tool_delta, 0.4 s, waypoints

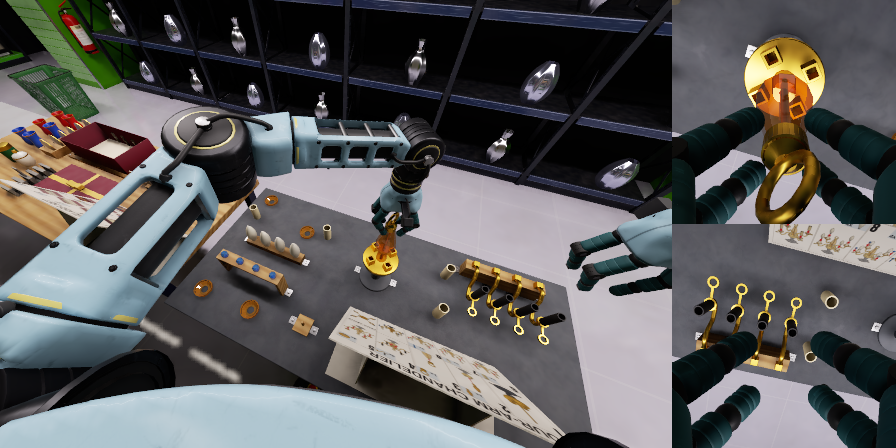R 411 334 151, 0 100 0, -99 0 15, 30, tips 19 -23 131, 19 23 131, -19 23 131, -19 -23 131. L 135 442 332, 0 100 0, -100 0 8, 22, tips 18 19 131, 19 -19 131, -19 -19 131, -19 20 131. Base. Head 9 53. Camera 735, 0 80 61, 100 0 0

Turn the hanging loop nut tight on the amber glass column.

R500500500500500500499t500500500i500500500m500500500r500500500 L500501500500500500486t500492500i500507500m500508500r500492500 B500500500
